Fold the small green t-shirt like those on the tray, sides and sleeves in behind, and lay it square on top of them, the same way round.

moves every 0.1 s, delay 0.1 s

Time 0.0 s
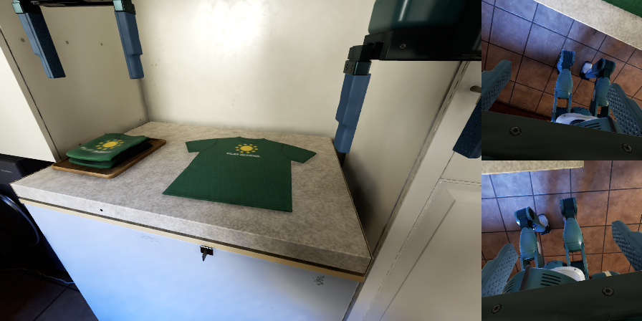C527 R540521296500600500600500490110e599485253 L449507326501600499600499490110e412479266 E505528

hold
R500498500 L500498500
R500494500e500494500 L500494500e500494500
R500489500e500488500 L500489500e499488500
R500485500e500483500 L500485500e499483500
R500480500e500481500 L500480500e500481500
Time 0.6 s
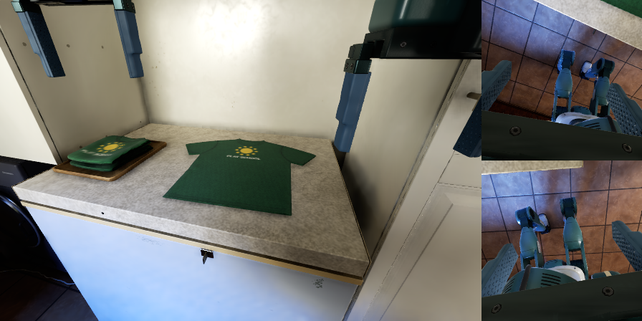C527 R540520296500600500600500490110e599486253 L449507326501600500600499490110e412480266 E505528

R500475500e499479500 L500475500e502479501
R500474500e498479500 L500474500e502479501
R500478500e499479500 L500478500e501479500
R500480500e500480500 L500481500e500479500
R500480500e500480500 L500480500e500480500
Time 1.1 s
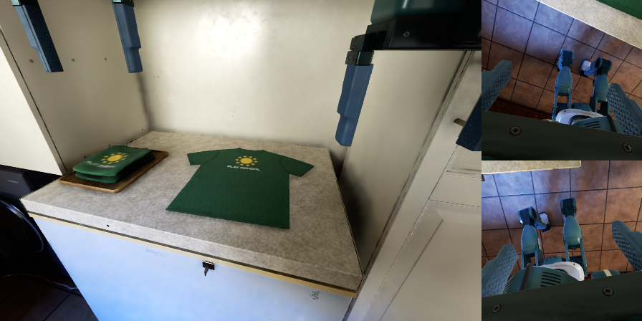C527 R540519296500600500600500491110e599486253 L449505326501600499600499490110e413480266 E505528

R500481500e500480500 L500481500e500480500
R500481500e500480500 L500481500e500480500
R500481500e500480500 L500481500e500480500
R500480500e500480500 L500480500e500480500
R500479500e500480500 L500479500e500480500
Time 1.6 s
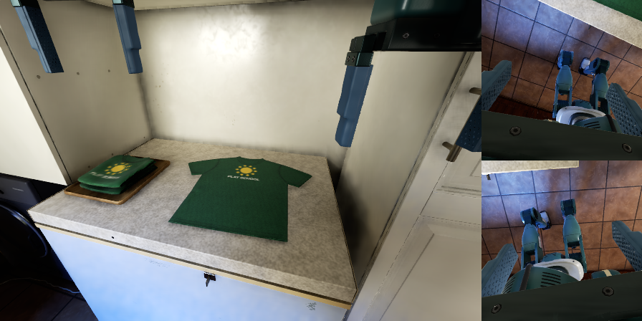C527 R540519296500600500600500490110e599486253 L449505326501600499600499490110e413480266 E505528

R500479500e500480500 L500479500e500480500
R500480500e500480500 L500480500e500480500
R500481500e500480500 L500481500e500480500
R500481500e500480500 L500481500e500480500
R500481500e500480500 L500481500e500480500
